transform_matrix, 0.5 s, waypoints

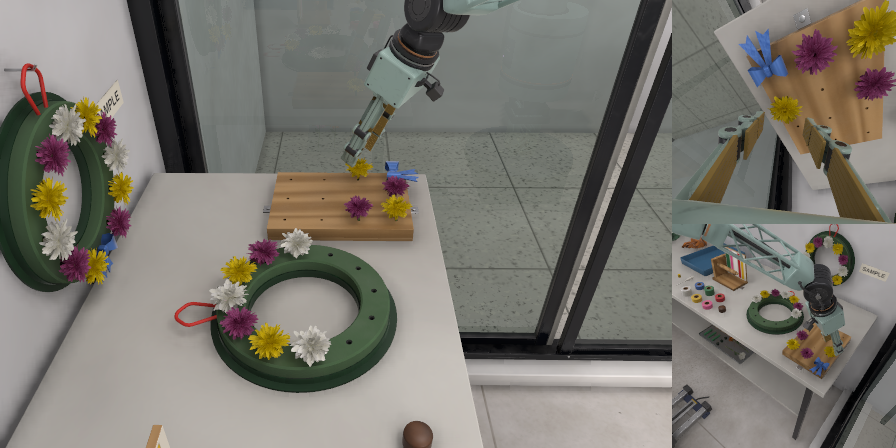R 779 -784 86, 36 -21 -91, 50 86 0, 68. Base. Camera 812 238 655, 2 -80 -61, -100 -2 -1
matrix: -0.787 0.503 0.359 0.779 0.458 0.864 -0.208 -0.784 -0.415 0.001 -0.910 0.086; gripper: 0.068
base: 0.000 0.000 0.000

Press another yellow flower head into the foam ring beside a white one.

matrix: -0.787 0.503 0.358 0.778 0.458 0.864 -0.208 -0.783 -0.414 0.000 -0.910 0.045
